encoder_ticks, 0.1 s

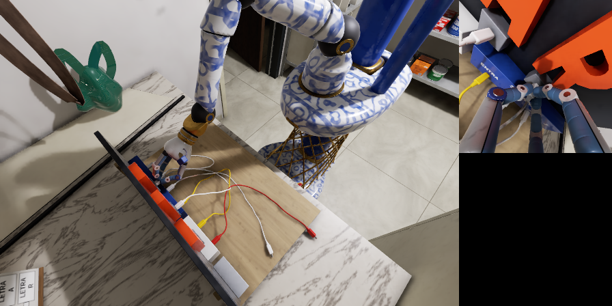R joints 31 55 22 105 -22 -32 59, 706 -73 150, 85 12 -51, 31 -90 31, 4, tips 0 -13 145, 4 2 141, -11 8 145. Torso joints 588. Base. Camera 678 315 772, -28 -44 -85, -79 61 -6
2401,2672,2299,3247,1795,1681,2716,4,0,-13,145,4,2,141,-11,8,145,588,0,0,2048

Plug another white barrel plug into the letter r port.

2403,2672,2300,3249,1793,1676,2716,0,-1,1,137,-2,-1,138,5,-6,133,588,0,0,2048
